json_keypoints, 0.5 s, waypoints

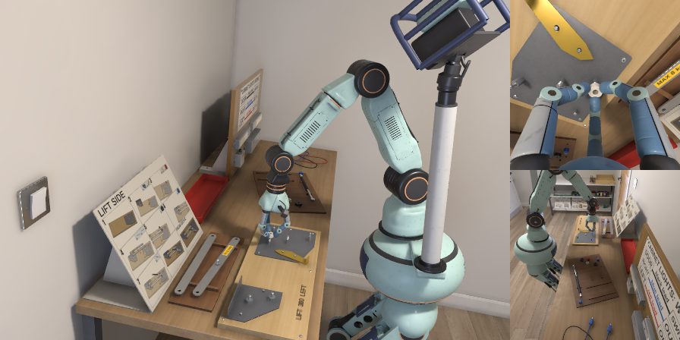R 378 151 67, 0 0 -100, 100 -1 0, 16, tips 0 -16 145, 15 8 145, -13 7 145. Base. Camera 247 1396 784, 15 -91 -38, -98 -20 9
{"arm": {"points": [378.0, 151.6, 187.4, 360.1, 151.4, 67.4, 395.8, 151.1, 67.4], "thumb": [0.0, -16.1, 145.2], "index": [14.8, 7.8, 144.9], "middle": [-12.8, 7.4, 144.6]}, "base": [0.0, 0.0, 0.000]}

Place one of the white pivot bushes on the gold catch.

{"arm": {"points": [379.2, 152.1, 176.1, 368.5, 151.9, 56.2, 389.9, 151.7, 56.1], "thumb": [0.0, -8.6, 141.9], "index": [3.3, 1.8, 139.1], "middle": [-2.4, 3.0, 139.6]}, "base": [-0.8, 0.0, 0.000]}
